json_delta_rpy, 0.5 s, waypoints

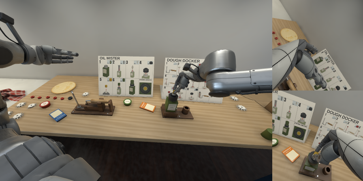R 604 88 181, -12 28 -95, 93 37 0, 2, tips 17 38 134, 17 64 135, 7 48 68, -11 47 60. L 378 546 357, 91 -32 -25, -24 -92 32, 104, tips 9 10 133, 25 -112 135, 6 -113 135, -11 -113 131. Base. Camera 129 48 494, 69 42 -59, 52 -86 0

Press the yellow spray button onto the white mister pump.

{"right": {"position": {"x": 0.0, "y": -0.2, "z": -5.2}, "rotation": {"roll": 0.0, "pitch": 0.0, "yaw": -0.5}, "grip": 0.04, "thumb": {"thumb_x": -0.2, "thumb_y": -2.1, "thumb_z": 0.1}, "index": {"index_x": 0.0, "index_y": 1.1, "index_z": 0.0}, "middle": {"middle_x": -0.1, "middle_y": 0.0, "middle_z": -0.1}, "ring": {"ring_x": 0.0, "ring_y": 0.1, "ring_z": 0.0}}, "left": {"position": {"x": -0.2, "y": -0.1, "z": 0.0}, "rotation": {"roll": 0.1, "pitch": -0.1, "yaw": 0.0}}, "base": {"forward": 0.0, "left": 0.2, "turn_left": 0.0}}
